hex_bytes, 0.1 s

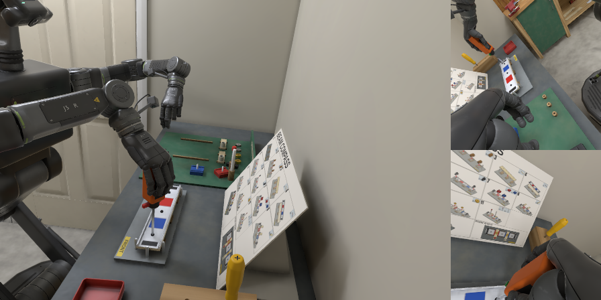R -121 407 622, 5 100 3, 84 -2 -54, 35, tips 22 22 124, 19 72 126, 3 71 124, -12 68 119, -28 68 109. L -177 431 1096, 0 100 -1, 6 1 100, 25, tips 15 -26 125, 24 -67 125, 6 -67 125, -10 -40 66, -21 -39 59. Base. Camera 593, 5 43 90, 99 -11 0

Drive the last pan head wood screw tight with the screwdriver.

7FF7FF811800800800CB9800800800800800800800800800800800800800800800800800800800800800BD0800800800800800800800800800800800800800800800800800800
